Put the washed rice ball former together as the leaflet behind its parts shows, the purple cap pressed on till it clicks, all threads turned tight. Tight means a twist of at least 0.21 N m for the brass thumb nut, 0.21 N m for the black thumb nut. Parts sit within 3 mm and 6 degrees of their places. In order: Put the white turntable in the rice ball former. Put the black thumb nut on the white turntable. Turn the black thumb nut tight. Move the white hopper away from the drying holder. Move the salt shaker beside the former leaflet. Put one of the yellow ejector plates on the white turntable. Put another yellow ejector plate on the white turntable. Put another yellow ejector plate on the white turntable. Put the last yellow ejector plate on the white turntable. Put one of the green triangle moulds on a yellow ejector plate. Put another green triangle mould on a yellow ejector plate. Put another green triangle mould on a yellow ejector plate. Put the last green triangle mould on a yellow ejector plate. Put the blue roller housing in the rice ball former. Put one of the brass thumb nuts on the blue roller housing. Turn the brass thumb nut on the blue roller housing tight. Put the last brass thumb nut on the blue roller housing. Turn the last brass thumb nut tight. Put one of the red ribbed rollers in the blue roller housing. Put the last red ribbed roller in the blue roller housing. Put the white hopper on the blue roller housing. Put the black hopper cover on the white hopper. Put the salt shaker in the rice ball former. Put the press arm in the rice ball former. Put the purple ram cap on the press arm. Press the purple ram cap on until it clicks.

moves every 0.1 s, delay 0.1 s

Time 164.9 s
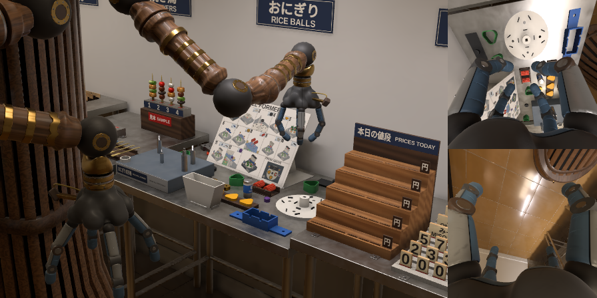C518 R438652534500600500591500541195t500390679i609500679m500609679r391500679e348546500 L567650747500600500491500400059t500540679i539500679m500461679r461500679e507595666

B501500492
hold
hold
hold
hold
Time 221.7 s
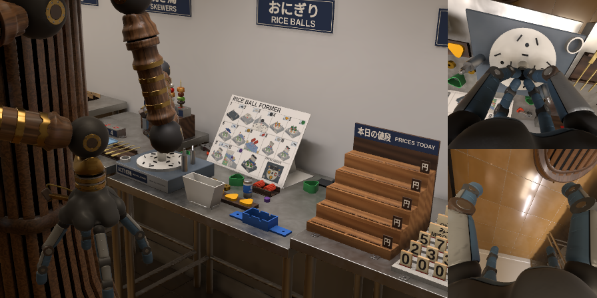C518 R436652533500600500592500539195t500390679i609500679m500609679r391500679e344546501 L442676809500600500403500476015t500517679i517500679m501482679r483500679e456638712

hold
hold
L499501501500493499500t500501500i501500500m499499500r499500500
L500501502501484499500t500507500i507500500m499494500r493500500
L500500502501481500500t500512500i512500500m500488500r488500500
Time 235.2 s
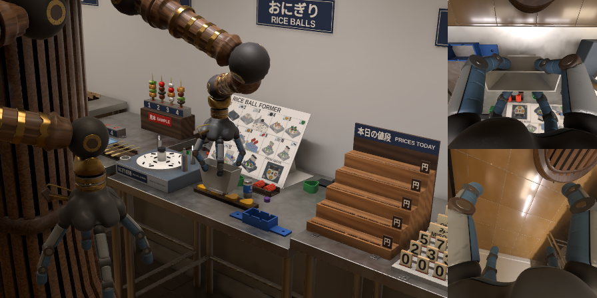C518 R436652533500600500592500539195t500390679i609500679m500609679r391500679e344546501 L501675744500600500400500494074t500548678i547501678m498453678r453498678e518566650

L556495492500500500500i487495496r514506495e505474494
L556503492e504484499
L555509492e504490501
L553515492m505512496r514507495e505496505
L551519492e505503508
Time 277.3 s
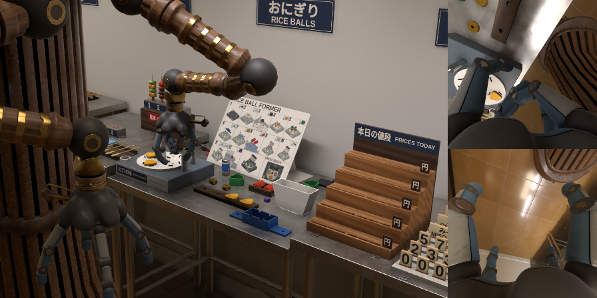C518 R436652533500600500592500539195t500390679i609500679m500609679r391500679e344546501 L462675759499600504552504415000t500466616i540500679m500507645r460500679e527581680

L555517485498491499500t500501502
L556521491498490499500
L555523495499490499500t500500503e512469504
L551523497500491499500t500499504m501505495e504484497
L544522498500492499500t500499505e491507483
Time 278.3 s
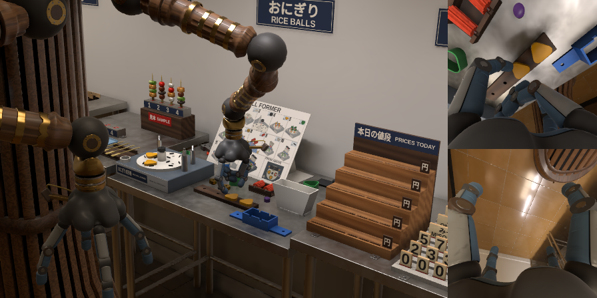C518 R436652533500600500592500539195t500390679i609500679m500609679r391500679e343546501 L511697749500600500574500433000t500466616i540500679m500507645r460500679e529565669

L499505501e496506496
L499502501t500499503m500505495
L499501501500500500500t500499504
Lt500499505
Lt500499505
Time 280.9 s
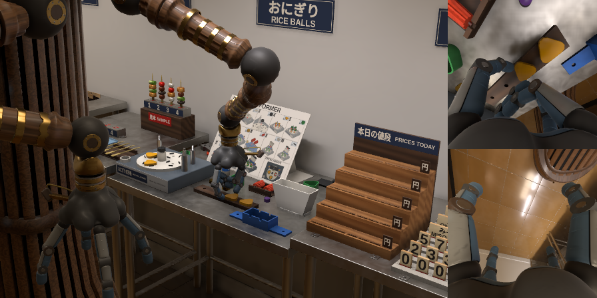C518 R436652533500600500592500539195t500390679i609500679m500609679r391500679e344546501 L506704752500600500575500433000t500466616i538500678m500508644r463500679e526574669

L500505500t500501502m500505495
L504502497m500505495
L507500494t500501502
L508500493m500505495
L508500493t500499503
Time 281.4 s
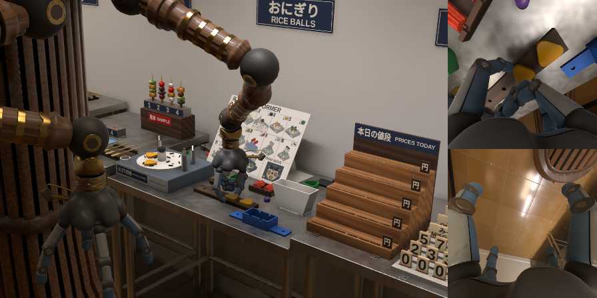C518 R436652533500600500592500539195t500390679i609500679m500609679r391500679e344546501 L508705750500600500575500434000t500467615i538500679m500508644r463500679e525574669

L506500498t500499504i499500500
L504500503t500499505
L502500504t500499505
Lt500499506
hold
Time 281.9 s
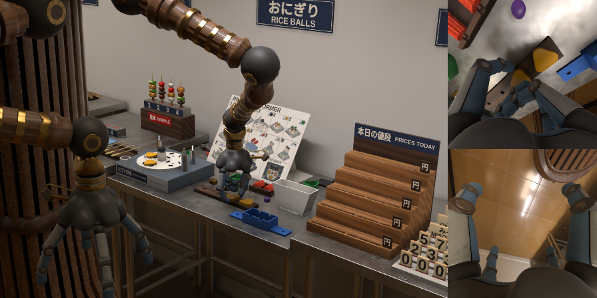C518 R436652533500600500592500539195t500390679i609500679m500609679r391500679e344546501 L511705749500600500575500433000t500466616i537500679m500507645r463500679e526573668

L499500501t500501502m500505495
Li496500501m500505495r504500501
hold
Li492500497m500505495r508500497
Lt500500503i492500497r508500497
Lt500499504i492500496r508500496
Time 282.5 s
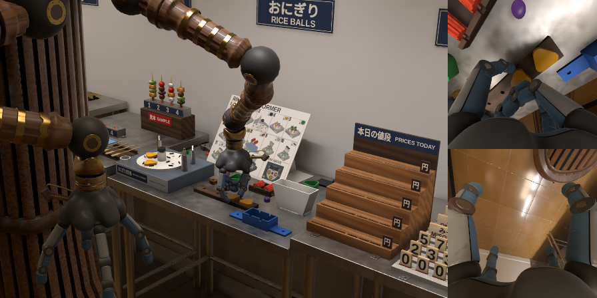C518 R436652533500600500592500539195t500390679i609500679m500609679r391500679e344546501 L511706749500600500575500433000t500467615i533500679m500508644r467500679e526573668

Lt500499505i492500496r508500496
hold
Li492500497
Lt500500502
hold
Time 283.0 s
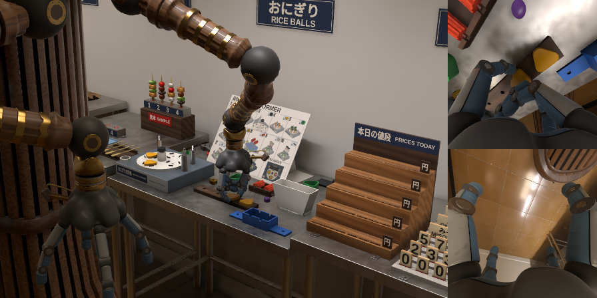C518 R436652533500600500592500539195t500390679i609500679m500609679r391500679e344546501 L511706749500600500575500433000t500466616i531500677m500507645r469500677e526573668

hold
L499497501
L499495501
L500493501
L500491501
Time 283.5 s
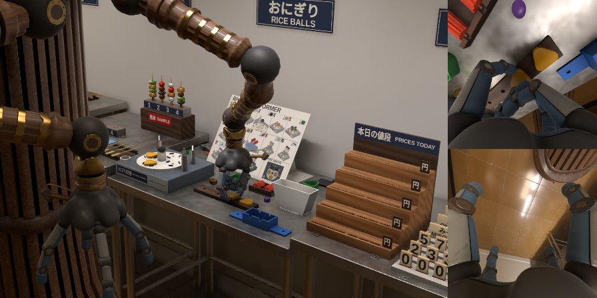C518 R436652533500600500592500539195t500390679i609500679m500609679r391500679e344546501 L511704749500600500575500433000t500467615i531500678m500508644r469500677e526572668

L499490501
L498488502
L493483506500502500500
L485477513500506500500
L477470519500511500500
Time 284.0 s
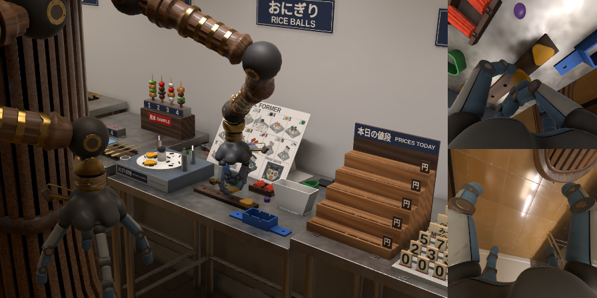C518 R436652533500600500592500539195t500390679i609500679m500609679r391500679e344546501 L510698750500600500574500433000t500467615i531500678m500508644r469500677e527569666

L471465524500514500500e499507505
L468462528500516500500
L465461529499517500500
L463463530499518500500
L462465532500519500500
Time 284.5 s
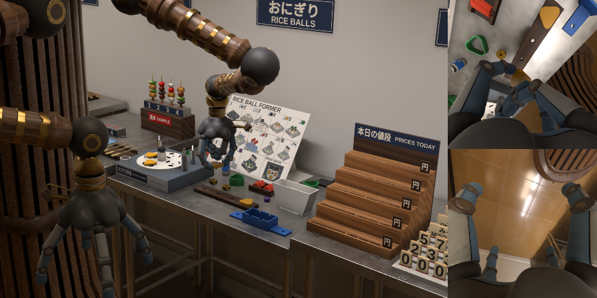C518 R436652533500600500592500539195t500390679i609500679m500609679r391500679e344546501 L494678763500600500553500415000t500467615i531500678m500508644r469500677e526575670

L460469534500519501500
L457474536499519501500e492537543
L455482538499520500500e488541550
L454490538500520500500
L455504537500519500500
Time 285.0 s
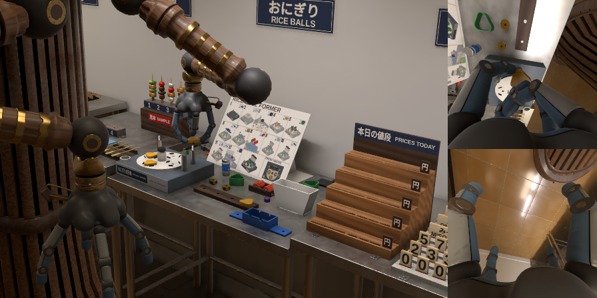C518 R436652533500600500592500539195t500390679i609500679m500609679r391500679e344546501 L472662781500600500518500402000t500467615i531500678m500508644r469500677e521594691

L459518534500518500500
L470532525500515500500
L482540515500510500500
L491539507501506500500
L496534503
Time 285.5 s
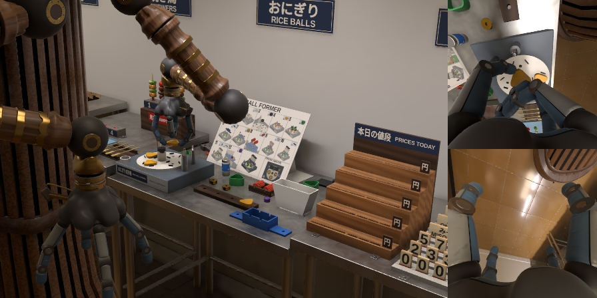C518 R436652533500600500592500539195t500390679i609500679m500609679r391500679e344546501 L453673796500600499488499401000t500467615i531500678m500508644r469500677e506614708

L499526501501501500500e499501497
L499518501
L499511501
L499505501
L500502501
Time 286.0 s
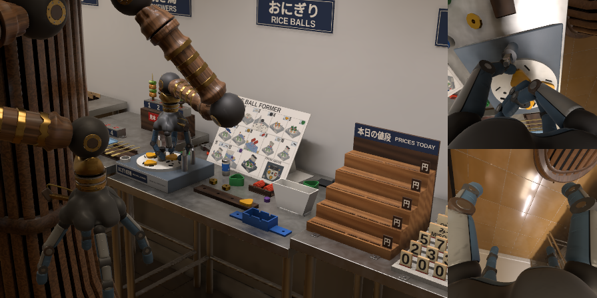C518 R436652533500600500592500539195t500390679i609500679m500609679r391500679e344546501 L452686797499600500485500401000t500467615i531500678m500508644r469500677e504616707

hold
hold
hold
hold
L500502502498501499500
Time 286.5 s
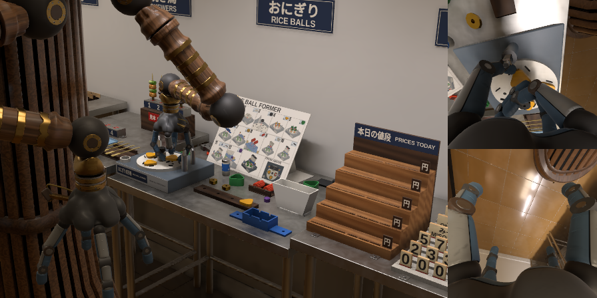C518 R436652533500600500592500539195t500390679i609500679m500609679r391500679e344546501 L452687797499600501485500401000t500467615i531500678m500508644r469500677e504616707

L501503502496501498500
L500504502497501499500
L500504502
L500504501499500500500
L499504500
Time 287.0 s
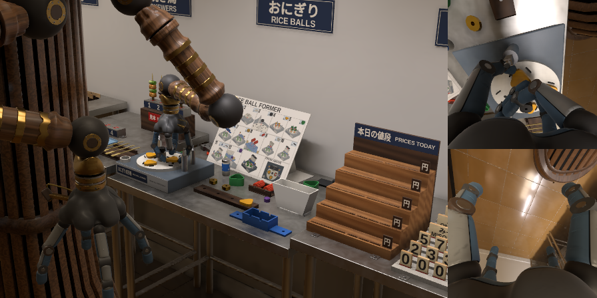C518 R436652533500600500592500539195t500390679i609500679m500609679r391500679e344546501 L453688797501600497484497401000t500467615i531500678m500508644r469500677e503617709

L499503501
L499502501
hold
L500501501
hold
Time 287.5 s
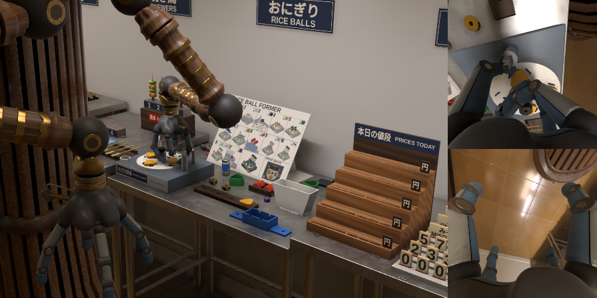C518 R436652533500600500592500539195t500390679i609500679m500609679r391500679e344546501 L453690797501600496484496401000t500467615i531500678m500508644r469500677e502617710

hold
Li504500500r496500500
Lt500500503
Lt500500504
Lt500499505i504500499r496500499
Lt500499506i505500501r495500501
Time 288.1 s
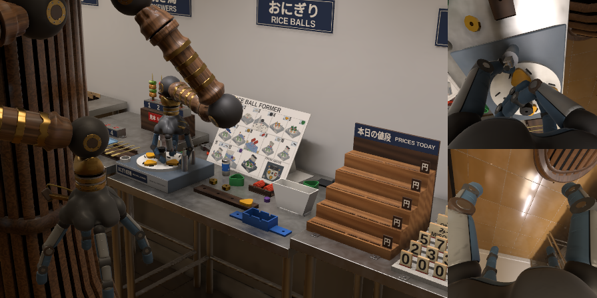C518 R436652533500600500592500539195t500390679i609500679m500609679r391500679e344546501 L453690797501600496484496401000t500467615i535500678m500508644r465500677e502617710

hold
Lr497500502
Lt500501502m500505495
hold
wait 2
L499494501t500500503
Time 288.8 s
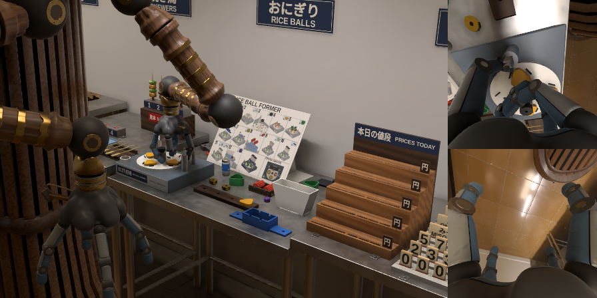C518 R436652533500600500592500539195t500390679i609500679m500609679r391500679e344546501 L453690797501600496484496401000t500467615i539500678m499508644r460500679e502617710

L499487501t500499504
L500478500t500499505m501504495
L501470499500499500500t500499505
L505459496500496500500t500499506e514488502
L510453491500493500500t500500506m500504496e532471505
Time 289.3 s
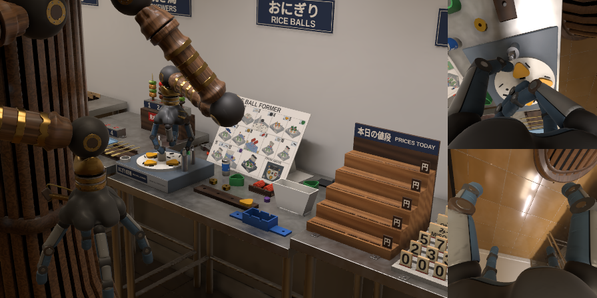C518 R436652533500600500592500539195t500390679i609500679m500609679r391500679e344546501 L454678797501600497485497401000t500466616i539500678m500507644r460500679e504616710

L522457482500489500500t500501502m500504496e540460493
L533466473500486500500e536459473
L541482467500484500500
L545497463500483501500t500500503
L545508462499483501500m500504496
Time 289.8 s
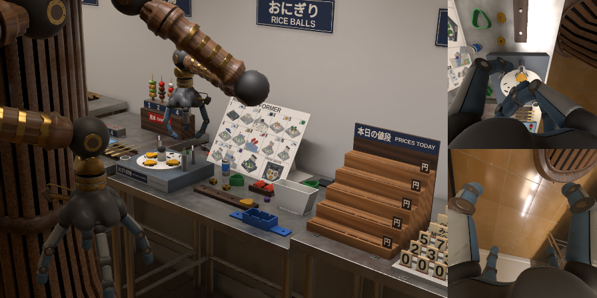C518 R436652533499600500592500539195t500390679i609500679m500609679r391500679e344546501 L470660783502600499510498401000t500467615i539500678m500508644r460500679e522596699

L544514463499483500500t500500504
L543519465500483500500t500500505e507458452
L542523466500484500500t500499506e501464455
L541528467500484500500e493476458
L540531468500484501500t500500502
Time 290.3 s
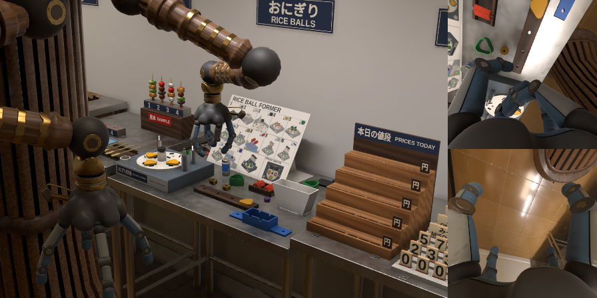C518 R436652533500600500592500539195t500390679i609500679m500609679r391500679e344546501 L495670762501600499542499409000t500466616i539500678m500507645r460500679e527574671

L538533469500484500500t500501502m500505496
L537534470501484500500
L534533473501486500500
L530530476500488500500t500500503m501505495
L524526480500490500500t500500504
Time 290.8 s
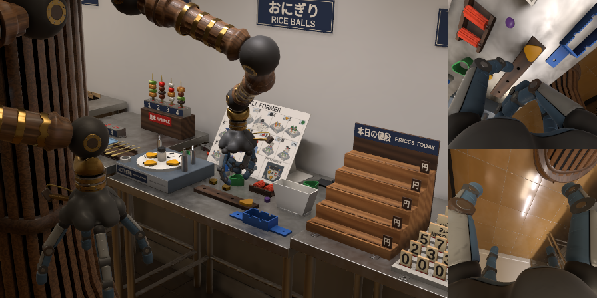C518 R436652533500600500592500539195t500390679i609500679m500609679r391500679e344546501 L515689745500600500566500425000t500467615i539500678m499508644r460500679e525564659

L519522485500492500500t500499505e496501494
L514516489500494499500t500499505e494506494
L508512493500497499500t500499506e491511492
L503508498500499500500e489514492
L501505500t500501502m500505495e490512493
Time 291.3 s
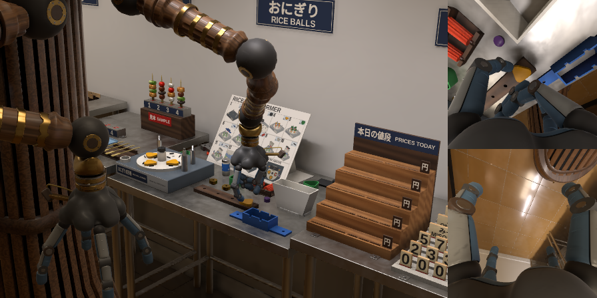C518 R436652533500600500592500539195t500390679i609500679m500609679r391500679e343546501 L524699738500600500575500434000t500466616i539500678m500507645r460500679e522566656

Lm500505495e494507496
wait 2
Lt500500503
Lt500499504m500504495
Lt500499505
Lt500499505i498500500m500504499r503500500
Lt500500506m500504496
